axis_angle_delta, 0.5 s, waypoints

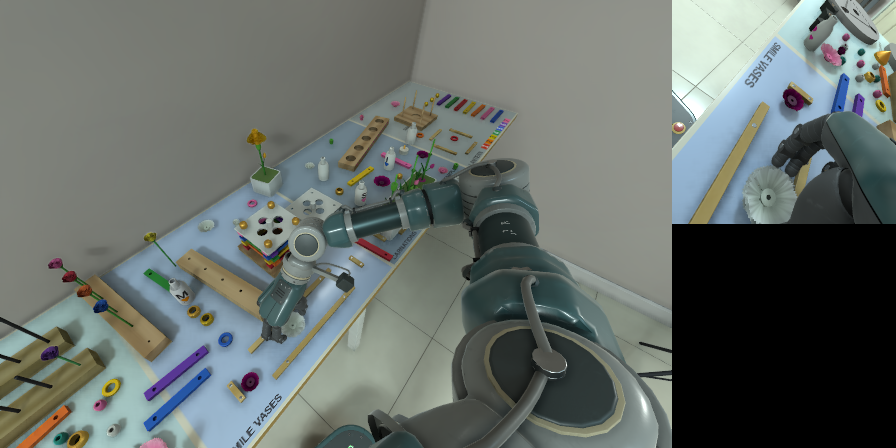R 369 -94 26, 0 0 -100, -28 96 0, 51, tips 15 6 125, 24 72 126, 6 72 125, -10 40 63, -21 39 57. Base. Head -34 49. Camera 118 -48 629, 54 -37 -75, -56 -83 0

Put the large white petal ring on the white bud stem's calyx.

position: 1.5 -4.9 6.5; rotation: 0.55 -0.83 0.07 0.1; gripper: 3.6; thumb: 0.0 0.5 0.0; index: -0.1 -0.2 0.0; middle: 0.0 -0.4 0.0; ring: 0.0 0.1 -0.4; little: 0.1 0.1 -0.3
base: 0.0 0.0 0.0
